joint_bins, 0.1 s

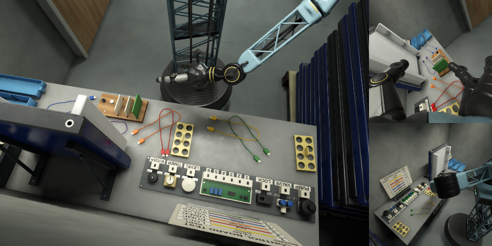R joints -49 81 -49 121 -5 36 -95, 455 -212 327, -33 -88 -35, -56 48 -68, 99, tips 0 -67 176, 30 124 157, 0 55 178, -30 124 157. Torso joints 754. Base. Camera 993 -209 1140, -36 3 -93, 15 99 -3

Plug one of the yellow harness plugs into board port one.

126 122 126 130 137 128 138 133 128 130 128 128 128 128 128 125 125 128 128 128 128 128 128 128
